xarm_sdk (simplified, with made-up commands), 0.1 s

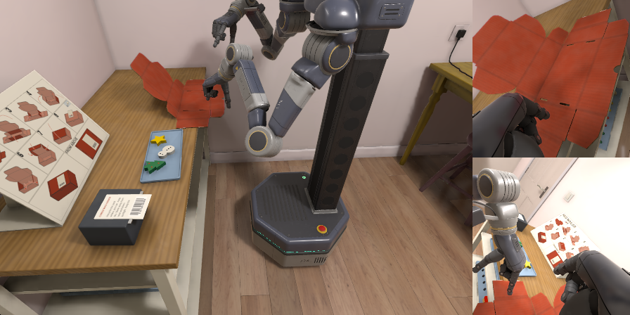R 366 -177 1006, 24 31 -92, 55 74 39, 71, tips 14 -12 122, 15 103 124, 6 44 75, -10 40 66, -21 39 60. L 396 -22 842, 2 -2 -100, -78 62 -3, 64, tips 15 8 124, 15 -100 126, 6 -44 75, -10 -40 66, -21 -39 60. Base. Camera 344 917 1310, -1 -78 -63, -100 3 -2
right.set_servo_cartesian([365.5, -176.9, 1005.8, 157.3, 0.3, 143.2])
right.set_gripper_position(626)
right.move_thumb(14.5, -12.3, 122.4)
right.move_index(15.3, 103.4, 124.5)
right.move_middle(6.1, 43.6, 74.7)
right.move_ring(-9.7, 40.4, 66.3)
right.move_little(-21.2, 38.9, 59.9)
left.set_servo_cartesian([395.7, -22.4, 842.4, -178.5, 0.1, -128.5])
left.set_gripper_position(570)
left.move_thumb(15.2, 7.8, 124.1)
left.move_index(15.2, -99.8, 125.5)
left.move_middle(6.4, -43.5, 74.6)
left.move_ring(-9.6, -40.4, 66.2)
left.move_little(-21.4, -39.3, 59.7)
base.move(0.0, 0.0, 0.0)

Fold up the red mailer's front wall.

right.set_servo_cartesian([392.4, -188.7, 970.7, 161.5, 0.9, 147.7])
right.set_gripper_position(628)
right.move_thumb(14.5, -12.4, 122.4)
right.move_index(15.3, 105.8, 123.5)
right.move_middle(6.0, 44.3, 75.0)
right.move_ring(-9.9, 40.2, 66.4)
right.move_little(-21.2, 39.3, 60.1)
left.set_servo_cartesian([391.9, -51.5, 830.9, -173.8, 1.2, -121.9])
left.set_gripper_position(419)
left.move_thumb(15.2, -5.2, 122.1)
left.move_index(15.2, -89.8, 125.5)
left.move_middle(6.5, -43.5, 74.5)
left.move_ring(-9.7, -40.5, 66.2)
left.move_little(-21.2, -39.3, 59.5)
base.move(0.1, 0.0, 0.0)
